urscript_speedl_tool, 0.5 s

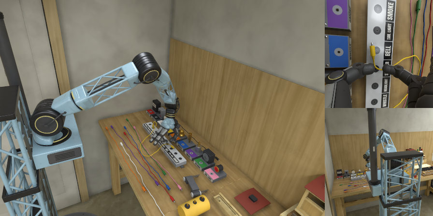R 85 911 1201, -4 96 -29, -87 -18 -47, 16, tips 0 -21 157, 30 125 157, 0 18 160, -30 122 159. Base. Camera 973, 2 47 88, 100 -5 0

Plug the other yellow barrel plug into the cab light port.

speedl(in_tool([-0.005, 0.001, -0.033, -0.01, 0.63, -0.03]), a=5)
rq_move(229)
set_thumb([0.000, 0.000, 0.000])
set_index([0.000, 0.000, 0.000])
set_middle([0.000, 0.000, 0.000])
set_ring([0.000, 0.000, 0.000])
set_base([0.000, 0.000, 0.000])
